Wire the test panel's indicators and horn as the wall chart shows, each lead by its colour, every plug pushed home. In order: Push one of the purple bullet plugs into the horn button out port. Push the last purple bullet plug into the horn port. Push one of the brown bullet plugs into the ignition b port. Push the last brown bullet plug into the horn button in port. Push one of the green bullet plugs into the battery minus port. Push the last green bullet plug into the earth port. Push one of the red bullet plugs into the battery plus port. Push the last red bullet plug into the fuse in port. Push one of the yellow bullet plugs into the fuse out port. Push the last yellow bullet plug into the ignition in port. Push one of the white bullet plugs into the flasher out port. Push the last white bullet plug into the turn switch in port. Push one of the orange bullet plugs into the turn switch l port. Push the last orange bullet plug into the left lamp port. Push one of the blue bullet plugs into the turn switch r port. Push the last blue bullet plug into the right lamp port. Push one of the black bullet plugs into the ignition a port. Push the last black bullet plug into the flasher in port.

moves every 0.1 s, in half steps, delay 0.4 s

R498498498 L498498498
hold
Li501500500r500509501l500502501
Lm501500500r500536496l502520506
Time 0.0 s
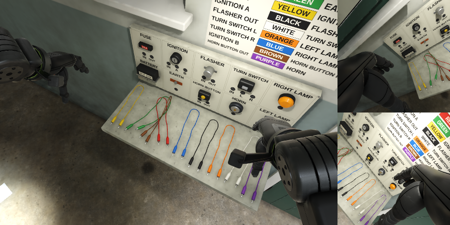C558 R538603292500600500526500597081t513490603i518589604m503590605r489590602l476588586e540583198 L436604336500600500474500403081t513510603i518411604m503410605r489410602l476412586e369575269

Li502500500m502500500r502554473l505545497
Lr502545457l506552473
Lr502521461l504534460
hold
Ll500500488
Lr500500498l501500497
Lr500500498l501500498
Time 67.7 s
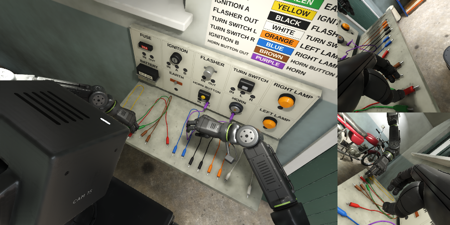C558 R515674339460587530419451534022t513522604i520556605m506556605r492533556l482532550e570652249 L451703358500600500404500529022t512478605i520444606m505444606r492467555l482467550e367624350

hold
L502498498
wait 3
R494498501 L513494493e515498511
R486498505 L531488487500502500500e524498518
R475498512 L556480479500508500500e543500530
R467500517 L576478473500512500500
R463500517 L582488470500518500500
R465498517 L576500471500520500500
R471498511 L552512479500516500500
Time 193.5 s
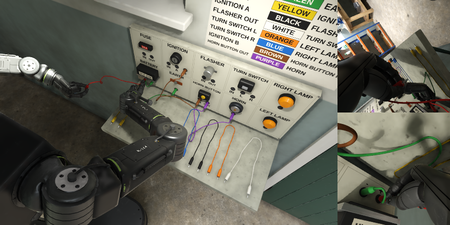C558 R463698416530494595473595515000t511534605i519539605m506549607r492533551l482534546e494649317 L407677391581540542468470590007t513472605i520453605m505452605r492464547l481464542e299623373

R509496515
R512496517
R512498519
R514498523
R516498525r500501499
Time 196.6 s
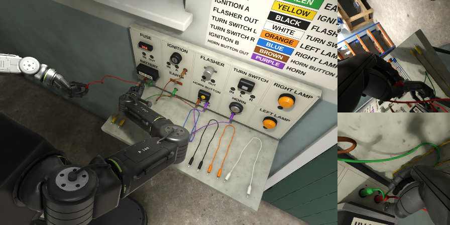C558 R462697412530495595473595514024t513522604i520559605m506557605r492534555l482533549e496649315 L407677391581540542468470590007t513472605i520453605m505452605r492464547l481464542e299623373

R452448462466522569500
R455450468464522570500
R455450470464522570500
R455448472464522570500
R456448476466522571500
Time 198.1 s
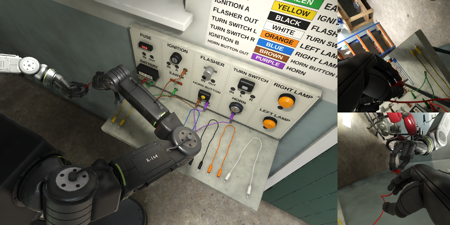C558 R431671388504585553400499509022t513522604i520557605m506557605r492534555l482533550e502646311 L407677391581540542468470590007t513472605i520453605m505452605r492464547l481464542e299623373

R452482504482512540500
R457492508490506523500
R470496505
hold
R496498498
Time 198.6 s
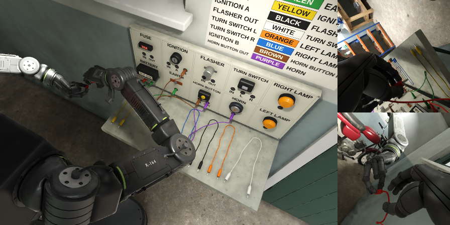C558 R419664387465588532416456530022t513522604i520557605m506557605r492534555l482533550e498653309 L407677391581540542468470590007t513472605i520453605m505452605r492464547l481464542e299623373

hold
hold
hold
R496508498500502500500 Li498509496m500505498
R492516501502504502500
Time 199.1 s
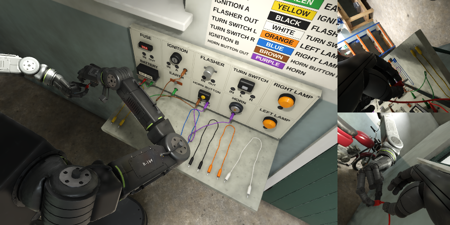C558 R414663388460586531419451533022t513522604i520557605m506557605r492534555l482533550e494655311 L407677391581540542468470590007t513472605i520453605m505452605r492464547l481464542e299623373

R488526503506504503500
R486532505510506503500
R485536507
R485536507
R487528507
R490520505502500500500
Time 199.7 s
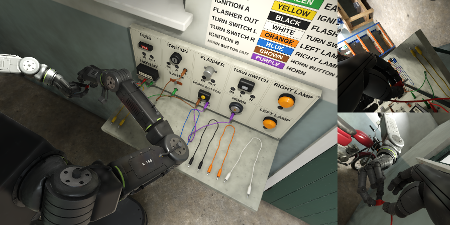C558 R413666389460586532420450534022t513522604i520557605m506557605r492534555l482533550e493657311 L407677391581540542468470590007t513472605i519453605m506452605r492464547l481464542e299623373

hold
hold
R500500498
Rt500502500i500498500m499497500
R500500498t500505500i500496500m499495500
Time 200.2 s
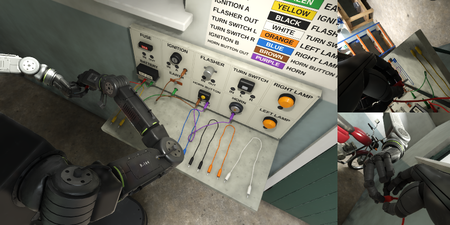C558 R410673391460584536421448533022t513522604i520557605m506557605r492534555l482533550e490661310 L407677391581540542468470590007t513472605i519453605m506452605r492464547l481464542e299623373

Rm500495500 Lt502487496i499508497m499505498
Rt500504500i500496500m500495500
Rt500504500i500496500m500495500
Rt500505500i500496500m500495500
Rt500505500i500496500m500495500
Rt501506500i500496500m500495500
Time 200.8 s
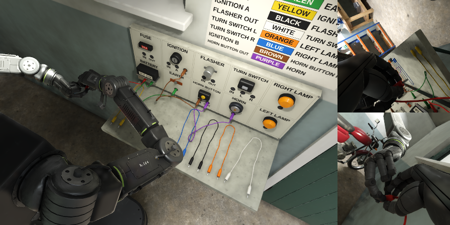C558 R410673391460584536421448533017t513525604i520554605m505553605r492534555l482533550e489661310 L407677391581540542468470590007t513472605i519453605m506452605r492464547l481464542e299623373

Rt501504499i500496500m500500499
Rt501502499i500495500m500500499
Ri500495500
Rt501509498i499499499m500496499
Rt502514496i498498498m500494498r500500498l500500498
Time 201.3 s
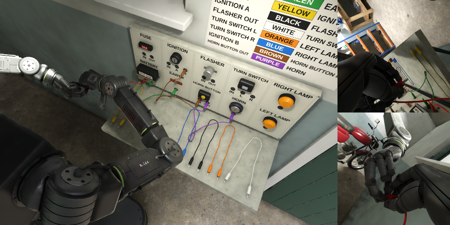C558 R410673391460584536421448533008t512527605i520548605m505547606r492534555l482533550e489661310 L407677391581540542468470590007t514472605i520453605m505452605r492464547l481464542e299623373

Rt502514496
Rt502514496i499496498m499494497r500500497
Rt502514496i499494498m499493497l501500498
Rt502516495m499492497r500500498 Lt501486496m500503499
Rr500500498l501500498
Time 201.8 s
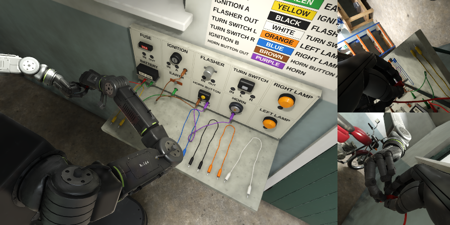C558 R410673391460584536421448533006t512528605i520545606m505547605r492534555l482533550e489661310 L407677391581540542468470590007t514472605i520453605m505452604r492464547l481464542e299623373

Rr500500498l500500498
Rr500500498
hold
Rr500500498l500501498
hold
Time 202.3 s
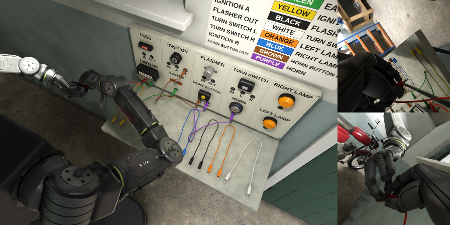C558 R410673391460584536421448533004t512530605i520546605m505546606r492534552l483533547e489661310 L407677391581540542468470590007t513473605i520454605m505453604r492464547l481464542e299623373

Lt500493498i499504499m500501500
Rr499501499l500501499 Lt500501500i500501500m500501500
Li500499500m500499500
Lt500501500i500498500m500498500
Lt500501500i500497500m500497500
Rt502515495m500493496r500501499 Lt500502500i500497500m500496501
Lt500505499i500493500m500491501r500500502l500501503
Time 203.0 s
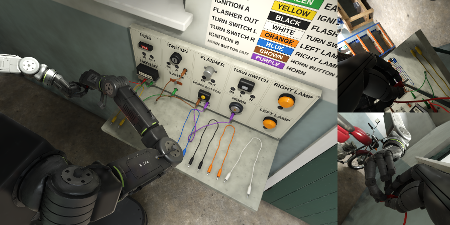C558 R410673391460584536421448533004t512530605i520546605m505546606r492534548l482534543e489661310 L407677391581540542468470590009t513474605i520453605m505453604r492464547l481464542e299623373

Lt500503499m500490501r500501503
Lm500493500r500502506l500501503
Lt499500500i500498500m500499500r500500504l501502504
Lm500502500r500500502l501501503
Lr500500502
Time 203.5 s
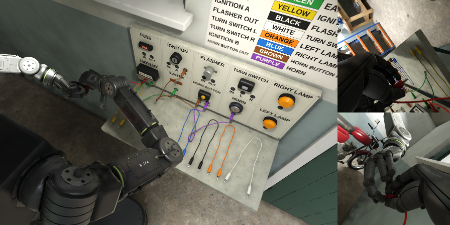C558 R410673391460584536421448533004t512530605i520546605m505546606r491535547l482535543e489661310 L407677391581540542468470590018t513478605i520448605m505446605r492464548l481465544e299623373

L495496494t500499500l500500501
L489494491l500500501
L483490488r500500502l500500501
L476486484l500500501
R510496497502500498500 L479486486
R530488499503498494500 L487486491
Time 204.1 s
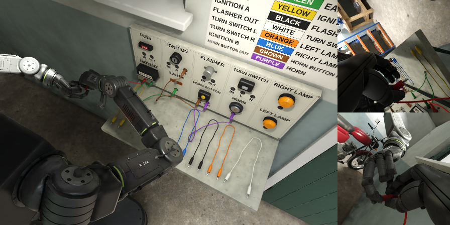C558 R410673391460584536421448533004t512530605i520546605m505546606r491535547l482535543e489661310 L407677391581540542468470590022t512478605i520444605m505444605r492466553l482467548e299623373

R549482504510494479500 L498486498
R561476507519488462500 L506482501500498498500
R561476507525484445500 L508480503
R555478505528482437500 L508478503502496496500
R547482506528480433500 L508476501501496494500
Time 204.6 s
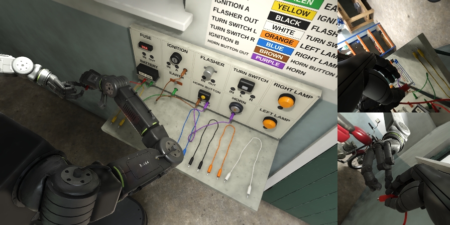C558 R410673391460584536421448533004t512530605i520546605m505546606r491535547l482535543e490660310 L403675389581540542468470590021t513478605i520444605m505444605r492466555l482467549e296620370

R543484506528480433500 L508476501501494492500
R543484508530480433500 L508478503501494492500
R545486508530480433500 L508480503501494494500
R545488508530480433500 L510480503501494494500
R545488510530480433500 L510478501501492492500
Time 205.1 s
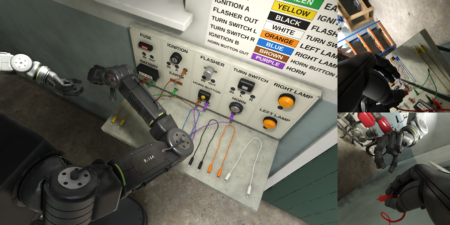C558 R424669393487586549404477516004t512530605i520546605m505546606r491535547l482535543e497650313 L404671390581538544465471589021t513478605i520444605m505444605r492466555l482467550e295620370

R545488512530480433500 L508478501501492492500
R545490512530480435500 L508478503501494492500
R545492512528482435500 L508480503501494494500
R545494514530482435500 L508480503501494494500
R546494516530482433500e507466507 L508480501501494492500
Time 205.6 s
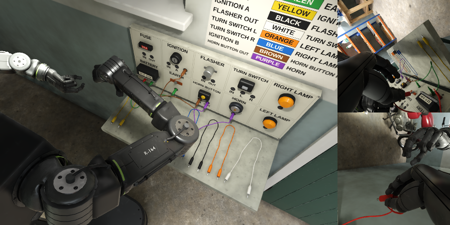C558 R434666396518572567403523502004t512530605i520546605m505546606r491535547l482535543e500639317 L406666391581533548460472587021t513478605i520444605m505444605r492466555l482467550e295619369

R544494516530480433500t502514495i498493497r500501500 L508478501501494492500
R544494518530480433500 L508478503501494492500
R546496520530480435500 L510478503501494494500
R551498528529482439500 L510478503
R558500537525484445500 L510478501502496496500
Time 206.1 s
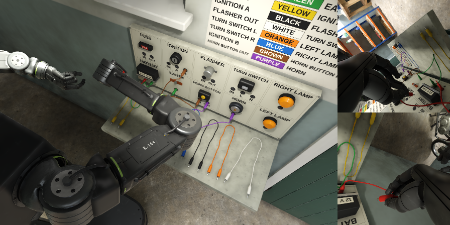C558 R444664401535541584425566499004t512530605i520546605m505546606r491535547l482535543e502632319 L407662392580529552454474585021t513478605i520444605m505444605r492466555l482467550e295619369

R556500543518488458500 L508482501
R546500542 L506486501
R531500531
R516500517
Rt501510497i499495498m499494497
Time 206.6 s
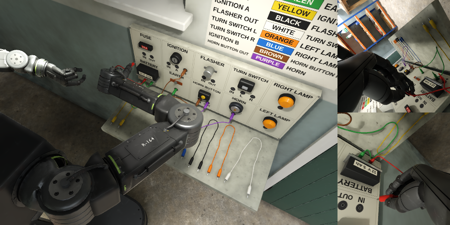C558 R454662407534506594461592508004t512530605i519546605m505546606r492536547l482535543e503628319 L409657394579525555450475583021t513478605i520444605m505444605r492466555l482467550e295618369

hold
hold
hold
hold
hold
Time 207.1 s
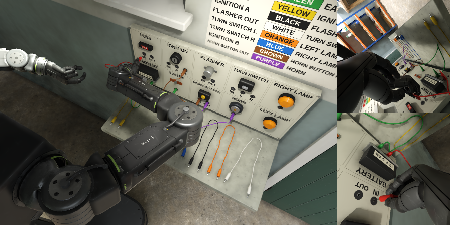C558 R461662413531498595471595511004t512530605i519546605m505546606r492536547l482535543e503627319 L409656394579524556449476583021t513478605i520444605m505444605r492466555l482467550e295618369

hold
R504502504506498497500
R509504507511496493500
R509504509511496493500
R509500505
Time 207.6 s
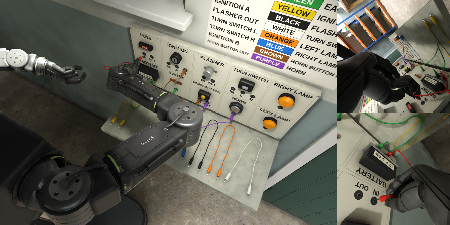C558 R461662413531498595471595511004t512530605i519546605m504546605r492536547l482535543e503627319 L409656394579524556449476583021t513478605i520444605m505444605r492466555l482467550e295618369

R507498505
R507498507
R507498509
R507498509
R507498505
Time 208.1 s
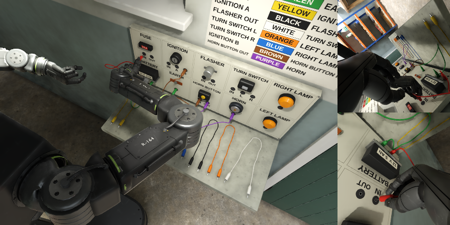C558 R462663415529492595474595516004t512530605i519546605m504546605r492536547l482535543e503629319 L409656394579524556449476583021t513478605i520444605m505444605r492466555l482467550e295618369

hold
Rt501512497i499494498 L502498498
Rt501513496
Rt501514495m500493497
hold
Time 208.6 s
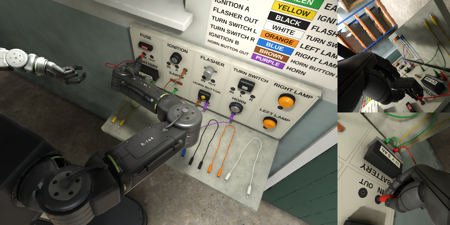C558 R463662417529492595474595516004t511530605i519546605m504546605r492536547l482535543e503629319 L409656394579524556449476583021t513478605i520444605m505444605r492466555l482467550e295618369

R504498504t503519493i498492496m500491496
R507498507t503520493i498491496m500490495
R509496509
R511496511
R511496511
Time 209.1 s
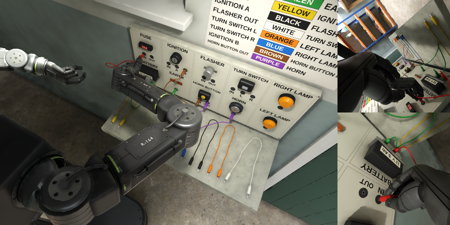C558 R463662417529492595474595516003t511530605i520545605m505546605r492536547l482535543e503629319 L409656394579524556449476583021t513478605i520444605m505444605r492466555l482467550e295618369

R513498513
R513498515
R516498519
R516498519t505521492
hold
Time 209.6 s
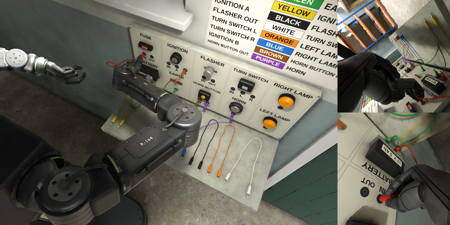C558 R463662418529492595474595516003t510530605i520545605m505546605r492536547l482535543e503628320 L409656394579524556449476583021t513478605i520444605m505444605r492466555l482467550e295618369

hold
hold
hold
hold
hold
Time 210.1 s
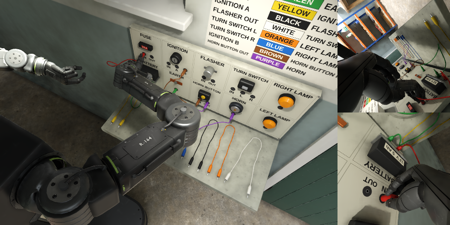C558 R464662420529492596474595516003t509530605i519544604m505546605r492536547l482535543e502628320 L409656394579524556449476583021t513478605i520444605m505444605r492466555l482467550e295618370

R506498499t505519493i499495498m499492496
R501498494t504509497i500502500m500499499r500499503l501499502
Rt503497499i501509501m500507500r500497505l500499504
Rt503492500i501511501m501509500r500499504l500499506
R499498492t503491500i501510501m500509500l500499505
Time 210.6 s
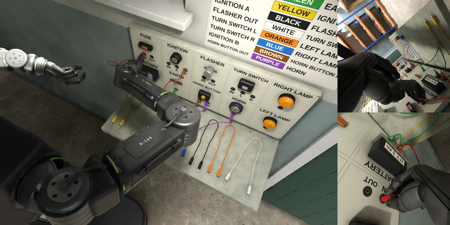C558 R464662420529492596474595516002t509530605i519544604m505546605r492536547l482535543e502628320 L409656394579524556449476583021t513478605i520444605m505444605r492466555l482467550e295618370

R497498484t502493500i499505500r500500502 L501500494
R491498465t500497500m500502500r500500503 L509510487
R485500447500500502500i499500500r500500502 L520522482498500502500
R486500439497502510500t500501500m500499500r500500502 L530532475494498505500
R491502441492506521500t500501500 L534536473491494507500e535504537
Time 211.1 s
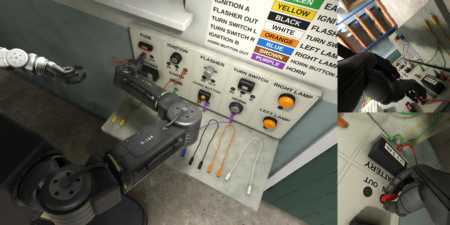C558 R464662420529492595474595516018t512525604i521555605m505555605r492534552l482533548e503628320 L410656394579524556449476583021t513478605i520444605m505444605r492466555l482467550e295618370

R493502444489510529500 L533538471489494509500
R495502446485512535500 L535538467487494511500
R497500450480516548500 L539544464477490516500
R500498452475520558500 L545548464470484521500
R502498456472524567500 L545546468464478525500
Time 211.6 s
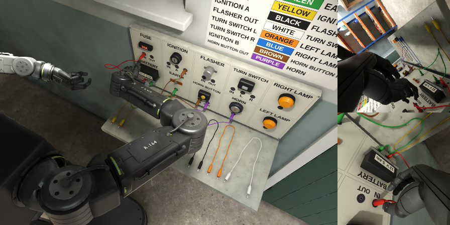C558 R462663409531497595468594514022t513522604i520556605m505556605r492534555l482533550e506629316 L414662391577528557448477582021t513478605i520444605m505444605r492466555l482467550e299620373

R504498457470524571500 L543544470462476528500
R506500457470526573500 L539542470460476528500
R508500457470526573500 L537540470460476528500
R510502455470524573500 L536538473458476528500
R512502455470524573500 L534538475458478528500
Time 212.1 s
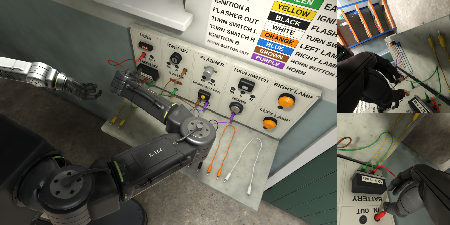C558 R462664399539525588436577506022t513522604i520556605m505556605r492534555l482533550e510630309 L423672384567549556443485581021t513478605i520444605m505444605r492466555l482467550e308627380

R514504457470524573500 L534538477458478528500
R516504456470524571500 L532536479461478530500
R518506456470524571500 L528536481461478530500
R520508454470524571500 L527534484461478530500
R520508454470526573500e512512439 L525534484458478528500
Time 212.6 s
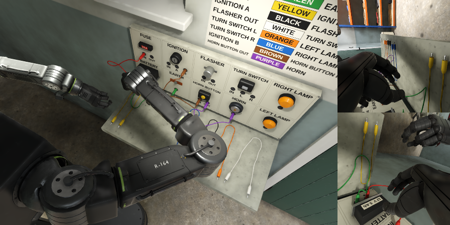C558 R463666389530562572407536508022t513522604i520556605m505556605r492534555l482533550e515630300 L430682379545576546432496573021t513478605i520444605m505444605r492466555l482467550e321637385

R522510452470526573500 L523532486458478528500
R526512449470526571500 L523532488458478528500e557510509
R527516443472524569500 L521536490460478528500
R532520435476520562500 L521542488466480525500
R534522431479516552500 L517546488472484521500
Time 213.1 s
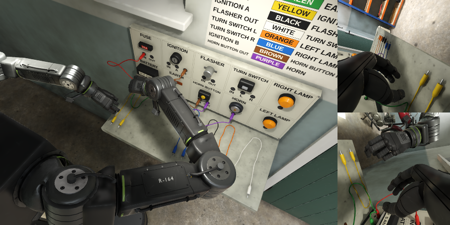C558 R466668379502585552403489523022t513522604i520556605m505556605r492534555l482533550e518633287 L435690375521594526421501562021t513478605i520444605m505444605r492466555l482467550e335642388

R530522437485512535500 L511542489
R522518450 L505534493
R509510471497502508500
R503504486 L500510498
hold
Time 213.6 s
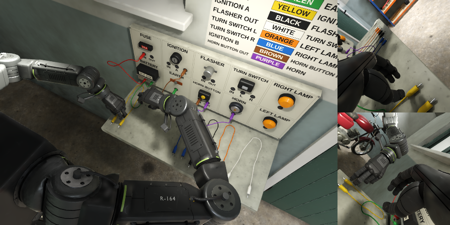C558 R472672366469587538422454543022t513522604i520556605m505556605r492534555l482533550e519637271 L439699372501600502413500550021t513478605i520444605m505444605r492466555l482467550e345646389

hold
hold
hold
hold
R496498500 L496498500
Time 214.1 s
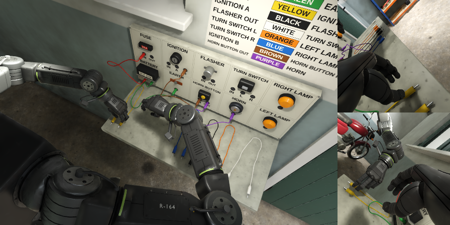C558 R474674361465586536426451545022t513522604i520556605m505556605r492534555l482533550e519637265 L440703371500600500413500549021t513478605i520444605m505444605r492466555l482467550e347648388

hold
R496498500
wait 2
L496508498
L496518498500498500500
L494530499
L494538499500496500500
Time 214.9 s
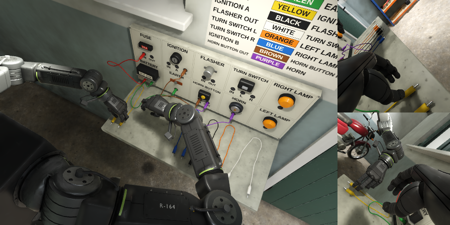C558 R474674362465586536426451545022t513522604i520556605m505556605r492534555l482533550e519637265 L440703371500600500413500549021t513478605i520444605m505444605r492466555l482467550e347648388

L494542499
L496540498
L498532500
L498524498t500497500i500502500m500502500
L498514500t500494500i500504500m500504500
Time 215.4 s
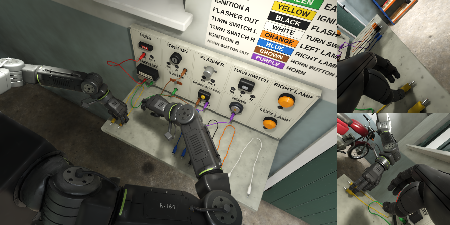C558 R474674362465586536426451545022t513522604i520556605m505556605r492534555l482533550e519637265 L439707371500600500412500548021t513478605i520444605m505444605r492466555l482467550e347650387

L498508498i500504500m500504500
Lt500495500i500505500m500504500
Lt500494499i500505500m500504500
Lt500493499i500505500m500504500
Lt500493499i500505500m500504500
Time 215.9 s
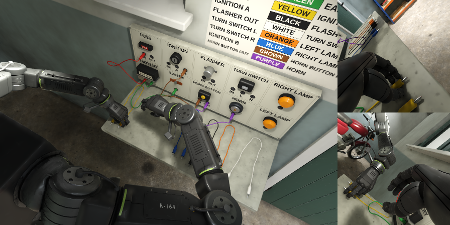C558 R474674362465586536426451545022t513522604i520556605m505556605r492534555l482533550e519637265 L439714371500600500412500547017t513475605i520446605m505446605r492466555l482467550e347652385

Lt500498499i499503500m500505500
L500502498t500494498i499502499m500501499
L500496498t501488496i498504498m500502498r500500498l501500499
L498484500t502483494i499505497m500504497l501500498
R492498499 L500462498502502498500t502484495r500500498
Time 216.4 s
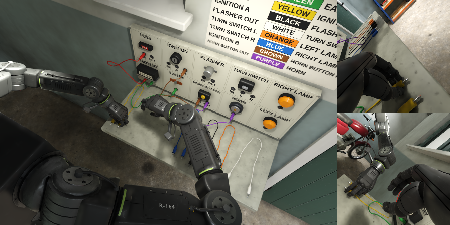C558 R474674362465586536426451545022t513522604i520556605m505556605r492534555l482533550e519637265 L438714371500600501412499547009t512473605i521452606m505451605r492466555l482467550e347652386

R484496499 L500444498507506493500t502486496i499507498r500500498l500500498
R474494500 L502440496521518484500t501487496m499506497r500500498l500500498
R466494501500498500500 L499448494536532473500r500500498
R462496503500494500500 L501458492547542466500e474480506
R460498506500490500500 L499466492553544461500t502487496i498507497r500500498l500500498e470482505
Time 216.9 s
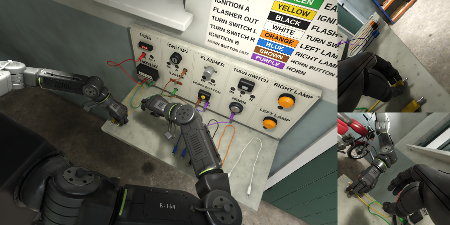C558 R474674362465586536426451545022t513522604i520556605m505556605r492534555l482533550e519637265 L439711371500600501412500548007t512471604i520452605m506451605r492466553l482467548e347652386

R461500508500488500500 L501470492555546461500e470486501
R463500509500488500500 L501472494555546461500
R463502511500488500500 L503474494553546461500r500500498l500499498
R463504511500488500500 L503476494553546461500
R463506513500488500500 L506478495553546461500
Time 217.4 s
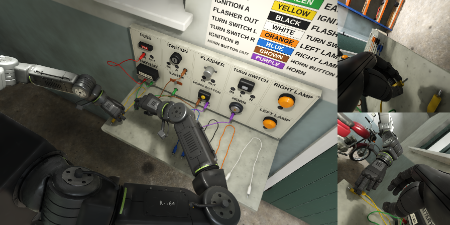C558 R467674362464586535424451543022t513522604i520556605m505556605r492534555l482533550e519638267 L440701371524593526426500568007t512471605i520452606m505451605r492466550l482467545e342647388

R465506515500490498500 L506480497553544461500
R467506515 L508480497549542463500r499499499l500499500
R471506513502496500500e496506526 L510480497543536466500
R477504508 L514478497534528475500
R484504505 L516482497522518482500
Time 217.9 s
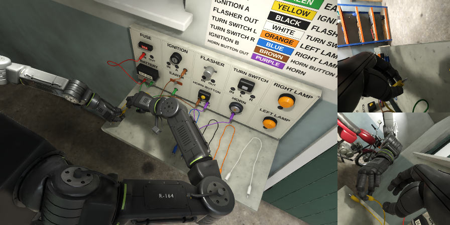C558 R459675365461586531421451536022t513522604i520556605m505556605r492534555l482533550e517641274 L443695371560567544451487586007t512471605i520452605m505451605r492466548l482466543e336645387

R490500503500500500500 L512486497513510491500t501487496r500499499
hold
hold
hold
hold
